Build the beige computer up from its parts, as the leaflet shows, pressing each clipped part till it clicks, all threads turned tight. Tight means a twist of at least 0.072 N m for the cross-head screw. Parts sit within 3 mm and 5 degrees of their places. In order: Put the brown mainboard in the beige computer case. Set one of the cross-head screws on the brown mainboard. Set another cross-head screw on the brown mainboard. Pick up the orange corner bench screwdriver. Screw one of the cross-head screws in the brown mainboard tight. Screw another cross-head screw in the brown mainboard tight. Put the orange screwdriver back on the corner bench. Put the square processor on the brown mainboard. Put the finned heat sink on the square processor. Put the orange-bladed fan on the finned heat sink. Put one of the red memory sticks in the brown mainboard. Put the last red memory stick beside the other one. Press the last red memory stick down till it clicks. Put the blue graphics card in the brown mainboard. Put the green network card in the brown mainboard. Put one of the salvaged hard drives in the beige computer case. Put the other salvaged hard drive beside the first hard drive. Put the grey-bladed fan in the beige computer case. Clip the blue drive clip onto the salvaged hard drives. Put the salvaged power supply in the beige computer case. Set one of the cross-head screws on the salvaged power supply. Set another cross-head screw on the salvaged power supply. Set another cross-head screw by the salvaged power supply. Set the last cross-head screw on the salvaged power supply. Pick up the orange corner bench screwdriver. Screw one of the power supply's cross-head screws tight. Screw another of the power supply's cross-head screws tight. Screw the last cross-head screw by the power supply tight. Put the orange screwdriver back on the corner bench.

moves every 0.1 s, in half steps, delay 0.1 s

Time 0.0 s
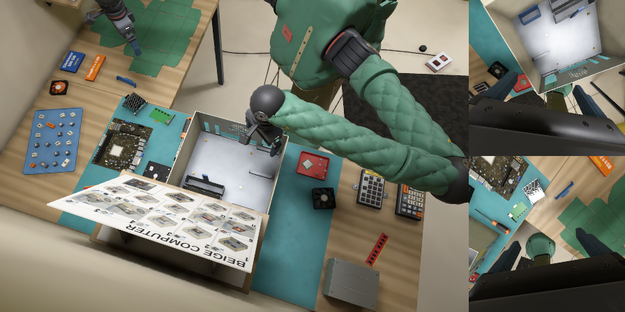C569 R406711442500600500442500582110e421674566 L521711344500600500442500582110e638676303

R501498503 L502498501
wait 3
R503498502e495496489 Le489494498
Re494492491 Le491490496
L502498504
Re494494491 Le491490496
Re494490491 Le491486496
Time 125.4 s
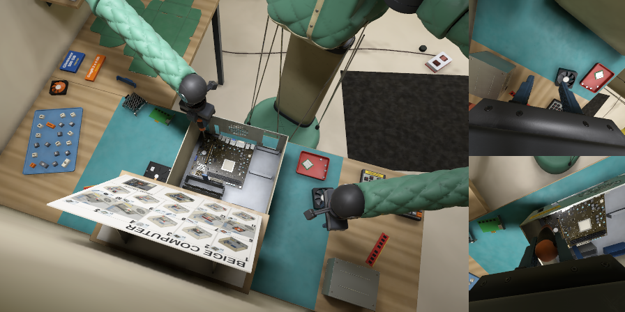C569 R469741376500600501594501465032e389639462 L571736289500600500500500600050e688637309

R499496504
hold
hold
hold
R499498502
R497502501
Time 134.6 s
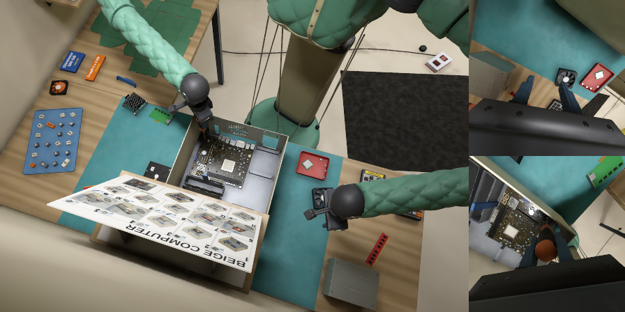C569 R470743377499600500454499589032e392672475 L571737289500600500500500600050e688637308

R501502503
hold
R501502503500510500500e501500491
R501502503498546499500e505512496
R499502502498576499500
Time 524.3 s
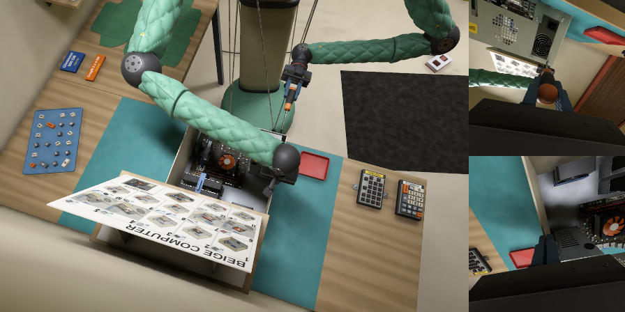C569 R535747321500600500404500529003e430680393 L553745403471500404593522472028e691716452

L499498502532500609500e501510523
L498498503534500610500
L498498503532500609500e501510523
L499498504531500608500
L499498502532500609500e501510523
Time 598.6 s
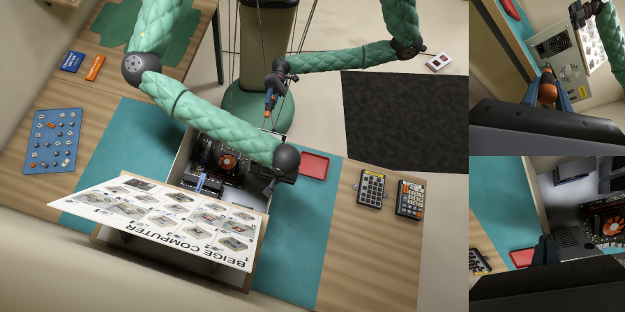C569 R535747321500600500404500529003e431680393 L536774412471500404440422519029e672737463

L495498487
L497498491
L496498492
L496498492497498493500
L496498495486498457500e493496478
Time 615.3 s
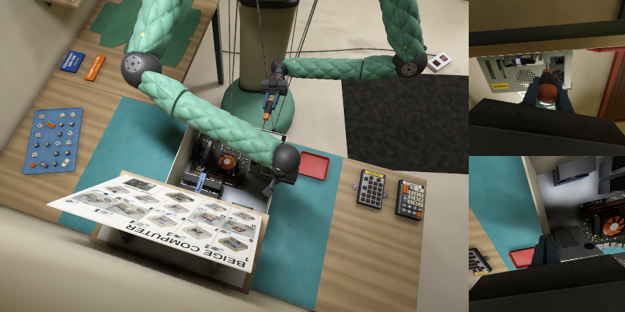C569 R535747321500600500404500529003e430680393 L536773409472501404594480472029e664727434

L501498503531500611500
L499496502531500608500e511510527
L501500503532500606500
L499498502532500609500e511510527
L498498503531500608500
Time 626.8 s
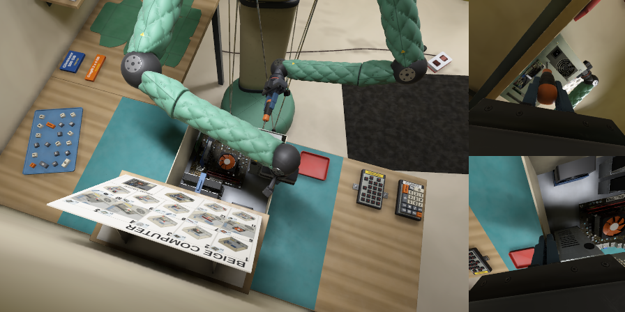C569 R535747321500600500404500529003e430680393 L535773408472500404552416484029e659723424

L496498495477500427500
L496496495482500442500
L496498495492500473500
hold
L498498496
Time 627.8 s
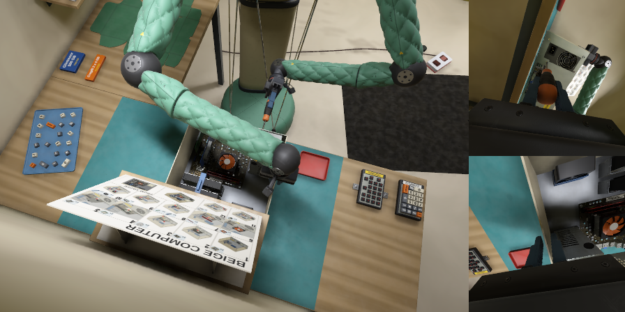C569 R535747321500600500404500529017e430680393 L535773408472500404519402494029e656721419

R499472502 L497498498505500521500e503498499
R497448505500498500500 L497498501511500541500
R483442522504484493500 L499496504509500533500e515508520
R467446545507468486500 L498494513506504516500e522508525
R452454564509456480500 L483476529506514502500e530496516
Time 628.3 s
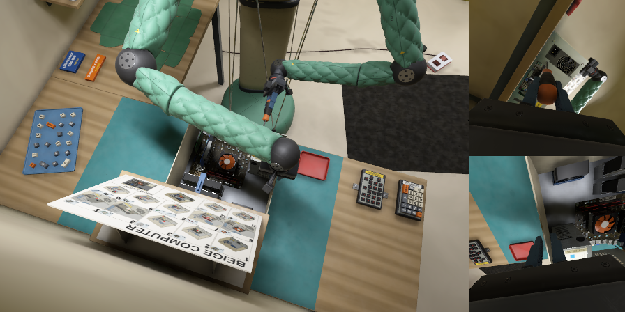C569 R532738324503600502402502522017e428677393 L535773408472500404538408488029e658722422

R444458576510448478500 L462452542509530497500
R437460583512442475500 L439428536516546491500
R437464586514440473529 L422414527521558490500
R436466587513438470500 L413404518524564490500e505384400
R438466584510440471500 L416404513524564490500e505378404
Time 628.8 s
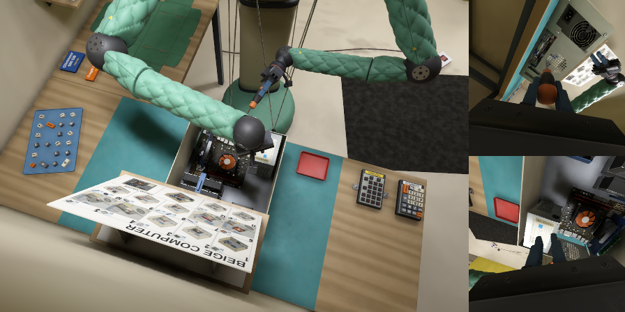C569 R518727344520597517406524475017e405676405 L522758415441515421525410464029e663713417

R442466579506446470500 L425410504521562490500e503372410
R447468575505452472500 L436418495520558492500
R449468572505454472500 L444422483520554492500
R454470568503456471500e453500548 L453428470517550492500
R454472568502456468500e454500551 L458430459517550492500
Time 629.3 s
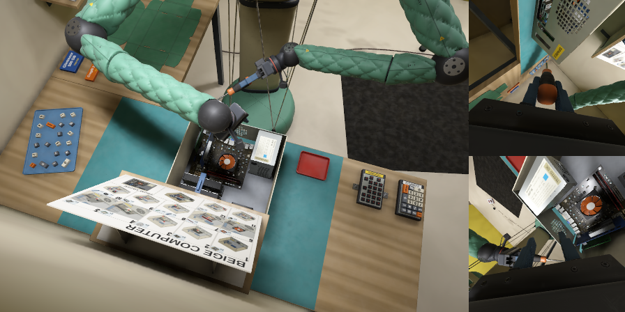C569 R503720363533589533436547438046e387676421 L504737414412532464493418443029e662680394

R449468572502456465500 L461430447519552493500
R442464582500452461500 L461424433519556493500
R444464578500452461500 L465430430519554493500
R448466573500456464500 L470432434517550492500
R463474555501468474500 L481450453513536495500
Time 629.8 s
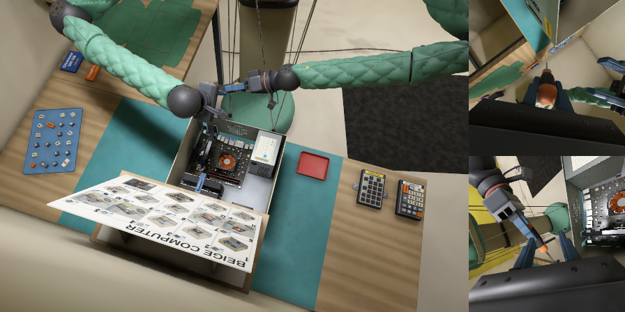C569 R489711382543576549484560421046e372675438 L493720398409540513460430441029e657645381

R479484531501480484500 L490468472508522498500
R494492515500490493500 L499484487504510501500
hold
hold
hold
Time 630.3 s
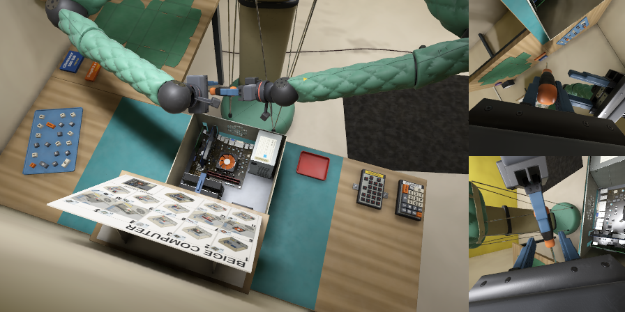C569 R485709388544571554501560420046e368675445 L491715392413541529451434444029e654641380

hold
hold
hold
R506498502 L505496503
R508498503
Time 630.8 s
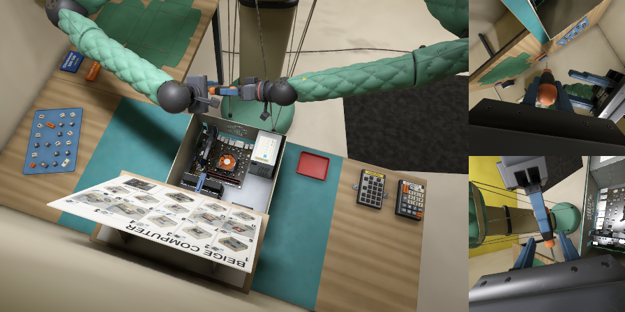C569 R484709388545571554501560420046e368675445 L491715392413541529450434444029e654641379

hold
hold
hold
R507512514503498499500
R514526526504498498500
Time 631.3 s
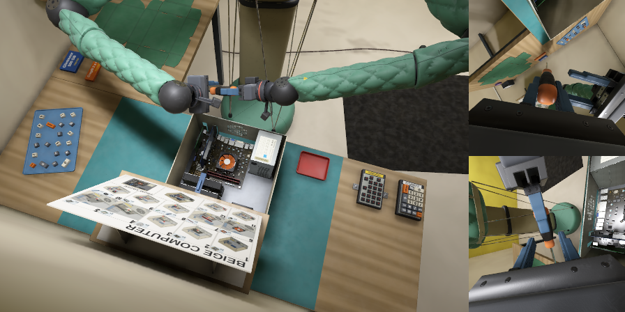C569 R485709388544571554501560420046e368675444 L491715393413541529451434444029e654640380

R516530530504498498500
R515524525502498497500
R514518519
R513514516e507506493
R508508510
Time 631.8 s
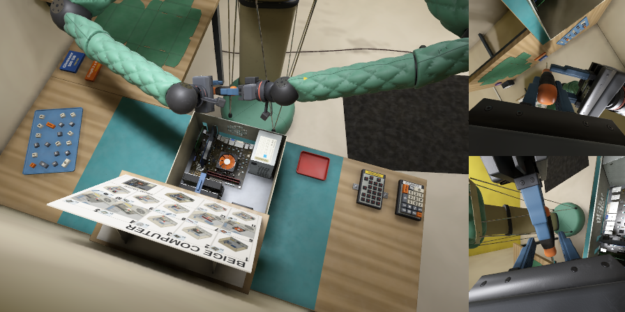C569 R488716394545569557504562422046e369679446 L491715393413541529451434444029e654640380

hold
R502498504
R502496504500500500460
R502496504500500500460
R502496501499500502460
R503498502499500502462
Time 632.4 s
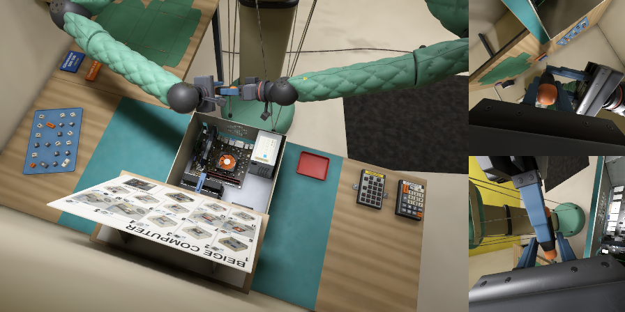C569 R489717395545569557503562422032e368678446 L491714393413540529450434444029e654640380

hold
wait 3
L502498501500500500518
hold
hold
hold
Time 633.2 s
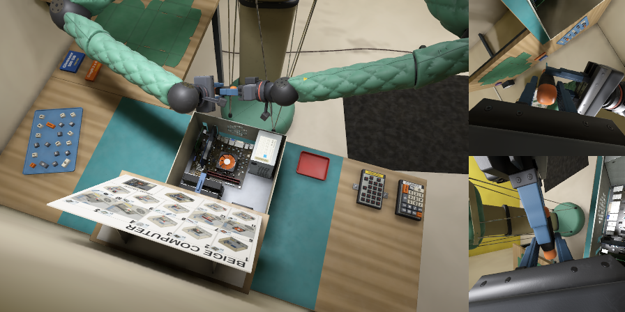C569 R489717395545569557503562422031e368678446 L491715392413540529451433444046e654641380

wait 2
L514490500
L540480491
L559470484
L566468482e556488528
R487514513489488498500 L551474489e537488520
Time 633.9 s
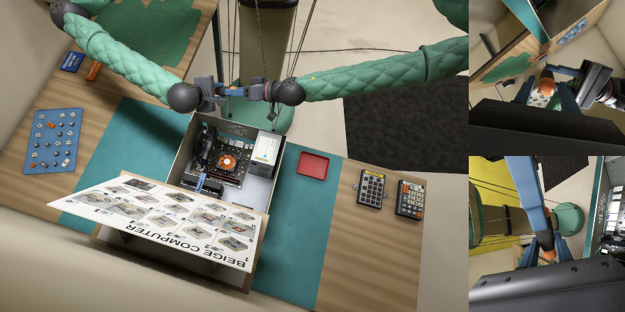C569 R489717395545569557503562422031e369678446 L498712390413540529451434444047e661639383

R454544532471468497500 L524486497e516498508
R429568544456452494500 L504494501
R421576548451448494500
R420576540450446495500
R421578524449446497500
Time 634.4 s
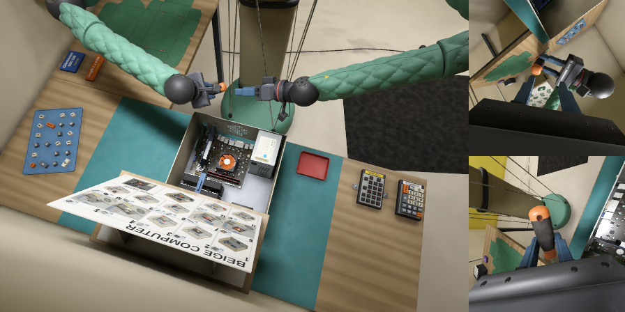C569 R477730402533582547530539413031e362676457 L504708388413540529451434444047e667636386

R422576498453446497500
R421572471460446502500
R419568445465450505500
R421564427467454506500
R432564430470454509500e505506489
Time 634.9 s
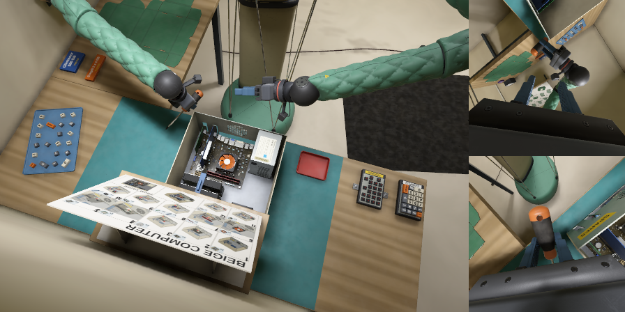C569 R455750399516596524571506430031e356672470 L504708388413540529451434444047e667636386

R449572444469450510500e510514485
R476576467471452511500e515526486
R502576497478460511500e516532487
R515562510484472509500e518534488
R513548509
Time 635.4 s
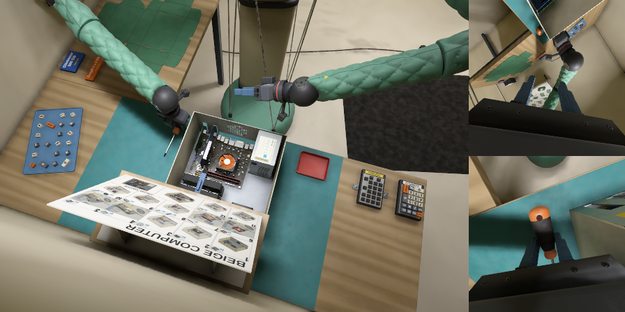C569 R444770387502600504593500464031e357675469 L504708388413540529450434444047e667636386

R508536506497496501500
R503530502
R502524501
R502514501
R502506501
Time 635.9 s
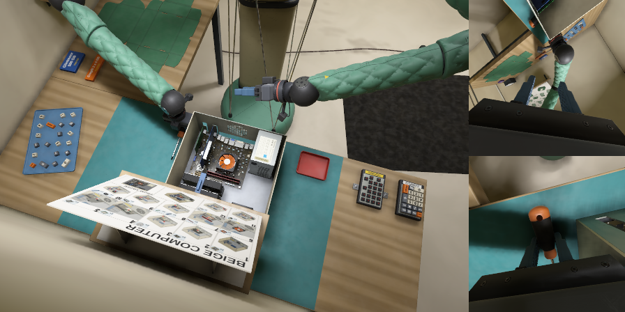C569 R445781388500600501595500470031e359680469 L504708388413540529451434444047e667636386

hold
hold
hold
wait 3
R503494502
hold
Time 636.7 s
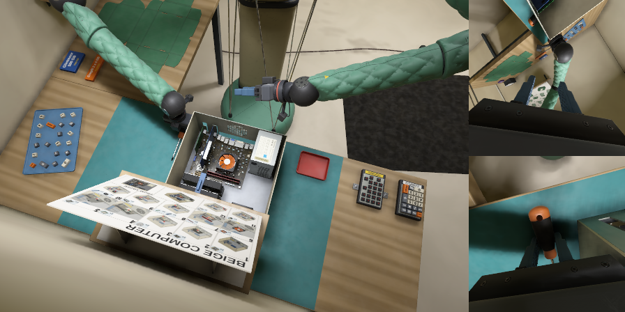C569 R445782388500600500595500470031e359681469 L504708388413540529451434444047e667636386

hold
hold
R502496501500500500515
hold
hold
hold
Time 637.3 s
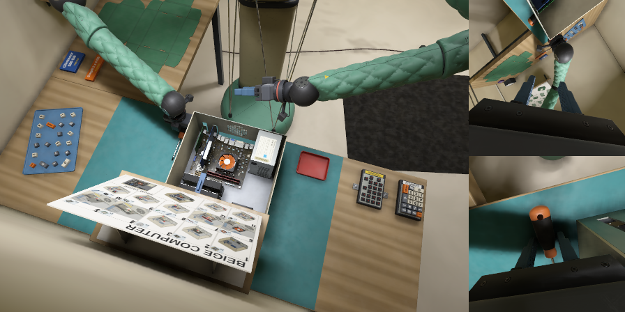C569 R445782388500600501595500470046e359681469 L504708388413540529451434444047e667636386

R501484503
R501462503
R502440501
R503428502
R503420502
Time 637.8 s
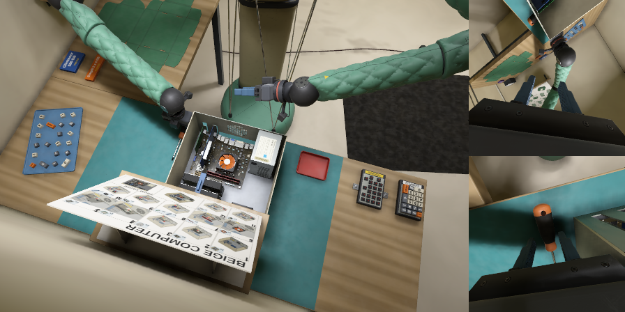C569 R445775388500600500595500470046e358678469 L504708388413540529451434444047e667636386

R502410501
R501408503
R503404502
R503426502
R503462502
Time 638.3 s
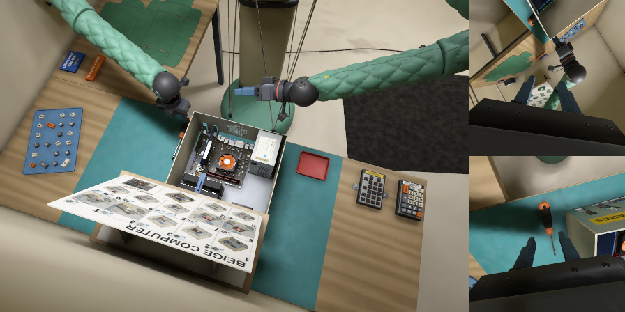C569 R445753388500600500595500470046e354669471 L504708388413540529451434444047e667636386

R502490501
hold
hold
hold
hold
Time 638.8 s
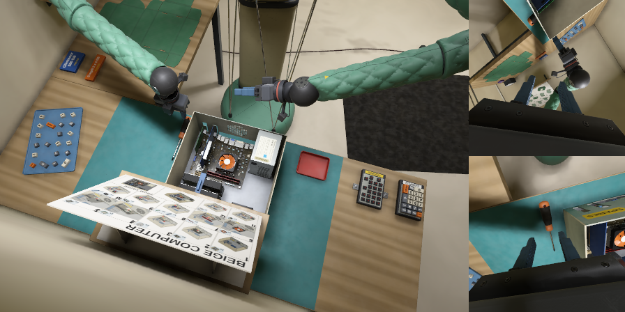C569 R445748388500600500595500470046e354667471 L504708388413540529451434444047e667636386

R504498505
hold
hold
hold
R487474515
R471450531
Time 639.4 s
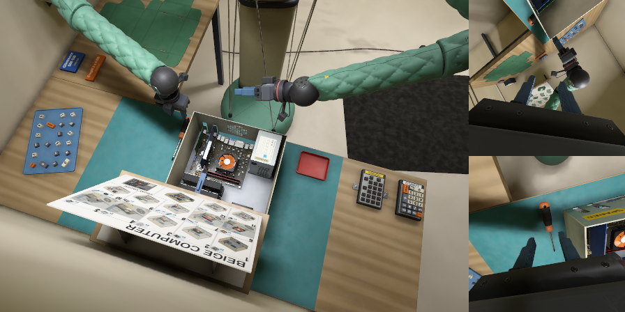C569 R445748388500600500595500470046e354668471 L504708388413540529451434444047e667636386

R461440539
R463442540
R464442539
R466444535
R480466523
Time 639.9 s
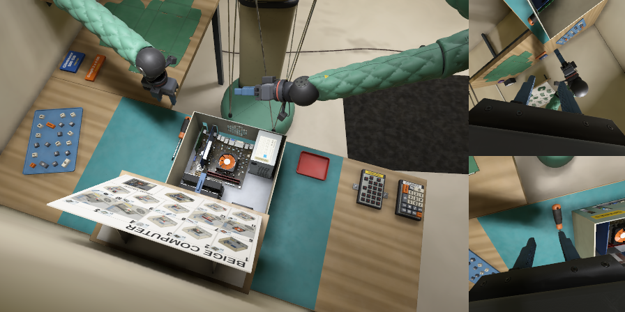C569 R436735397500600500595500470046e348655484 L504708389413540529451434444047e667636386

hold
hold
hold
R502496501
hold
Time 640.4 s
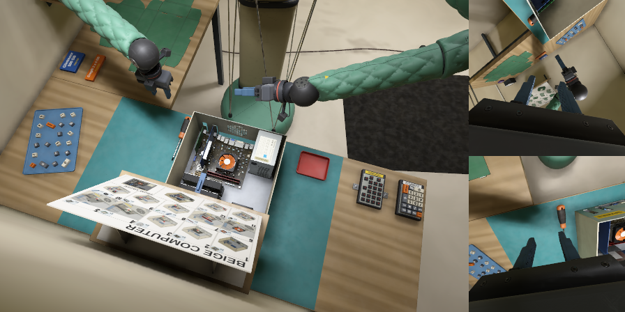C569 R433731400500600501595500470046e346651488 L504709388413540529451434444047e667636386

hold
hold
hold
hold
hold
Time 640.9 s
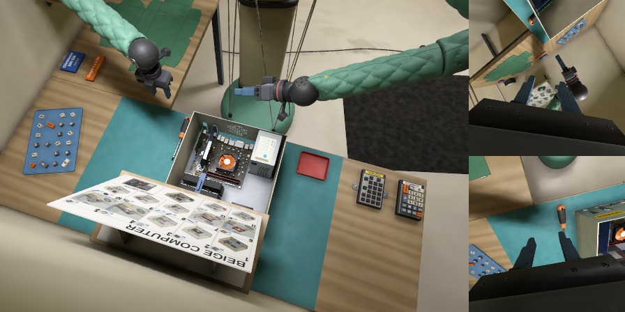C569 R433731400500600500595500470046e346651488 L504708388413540529451434444047e667636386

hold
hold
hold
hold
hold
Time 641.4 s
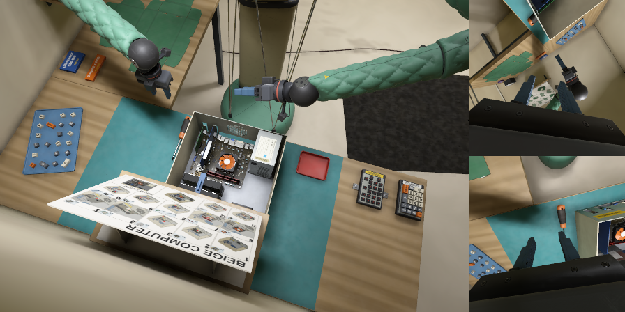C569 R433731400500600500595500470046e346651488 L504708388413540529451434444047e667636386

hold
hold
hold
hold
hold
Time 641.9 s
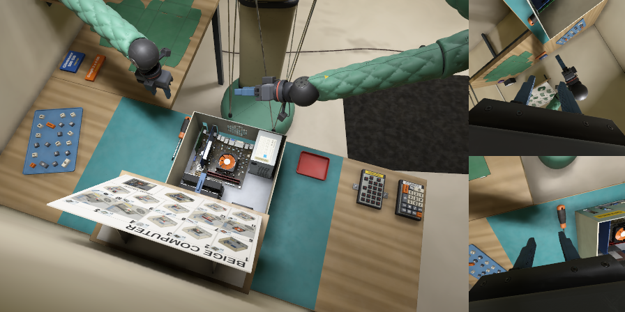C569 R433731400500600500595500470046e346651488 L504708388413540529451434444047e667636386

done
